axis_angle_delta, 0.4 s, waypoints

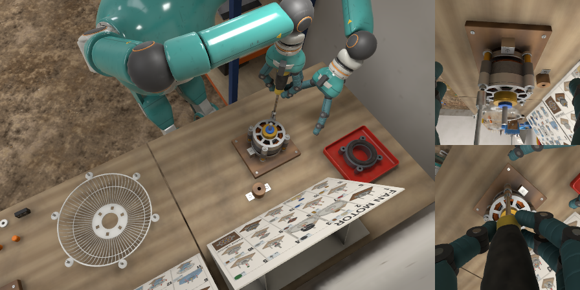R 474 41 254, 0 0 -100, 88 47 1, 15, tips 0 -17 145, 12 15 146, -12 16 146. L 527 108 134, -13 -56 -82, 97 -24 1, 126, tips 0 75 146, 12 -74 147, -12 -74 147. Base. Camera 762 -419 930, -36 30 -88, 68 73 -3

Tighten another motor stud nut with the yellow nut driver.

right position: 0.0 -0.1 -0.8; rotation: 0.04 -0.02 -1.00 0.1; gripper: 0.0; thumb: 0.0 2.0 -0.9; index: 0.0 -1.6 -0.7; middle: 0.0 -1.4 -0.5
left position: 0.0 0.0 0.0; thumb: 0.0 0.1 0.0; index: 0.0 0.1 0.0; middle: 0.0 0.1 0.0
base: 0.0 0.0 0.0
